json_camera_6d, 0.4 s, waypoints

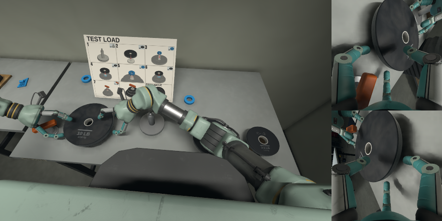R -241 46 654, -75 41 53, 66 38 64, 84, tips 0 -50 146, 43 24 146, -43 25 146. L -442 57 647, 74 34 58, 67 -44 -60, 84, tips 0 50 147, 43 -25 146, -43 -25 147. Base. Head 5 56. Camera 625, 0 -56 -83
{"right": {"position": [-0.241, 0.046, 0.654], "rotation": [-0.060, -0.830, 0.554, 0.663, 0.382, 0.644], "gripper": 0.084, "thumb": [0.000, -0.050, 0.146], "index": [0.043, 0.024, 0.146], "middle": [-0.043, 0.025, 0.146]}, "left": {"position": [-0.442, 0.057, 0.647], "rotation": [-0.053, -0.832, 0.551, 0.669, -0.440, -0.599], "gripper": 0.084, "thumb": [0.000, 0.050, 0.147], "index": [0.043, -0.025, 0.146], "middle": [-0.043, -0.025, 0.147]}, "base": [0.000, 0.000, 0.000], "head": [0.080, 0.978]}

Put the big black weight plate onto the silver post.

{"right": {"position": [-0.274, 0.055, 0.663], "rotation": [-0.060, -0.830, 0.554, 0.664, 0.381, 0.643], "gripper": 0.084, "thumb": [0.000, -0.050, 0.146], "index": [0.044, 0.025, 0.146], "middle": [-0.043, 0.025, 0.146]}, "left": {"position": [-0.409, 0.063, 0.659], "rotation": [-0.062, -0.831, 0.552, 0.669, -0.445, -0.596], "gripper": 0.084, "thumb": [0.000, 0.050, 0.147], "index": [0.043, -0.025, 0.147], "middle": [-0.043, -0.025, 0.147]}, "base": [0.000, 0.000, 0.000], "head": [0.081, 0.976]}
